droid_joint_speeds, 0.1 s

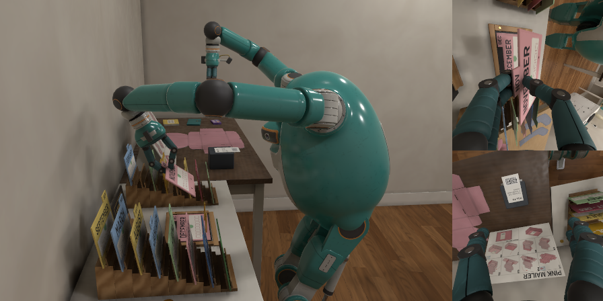R joints 107 95 -58 109 116 -110 -45, 386 -343 368, 1 0 -100, 0 100 0, 126, tips 0 -75 146, 12 74 147, -12 74 147. L joints 106 57 -87 71 -56 105 -135, 477 220 206, -50 -7 -86, -86 -11 50, 0, tips 0 -1 142, 12 -14 149, -12 -13 149. Torso joints 451. Base. Camera 285 1313 576, 2 -96 -28, -100 -3 1

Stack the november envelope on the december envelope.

[0.01, 0.00, 0.00, 0.01, 0.00, 0.00, 0.02, 0.00, 0.000, 0.000, 0.000, 0.000, 0.000, 0.000, 0.000, 0.000, 0.000, -0.46, -0.45, -0.08, -0.91, 0.05, 0.35, -0.57, 1.00, 0.000, 0.000, 0.000, 0.000, 0.000, 0.000, 0.000, 0.000, 0.000, 0.000, 0.000, 0.000, 0.00]
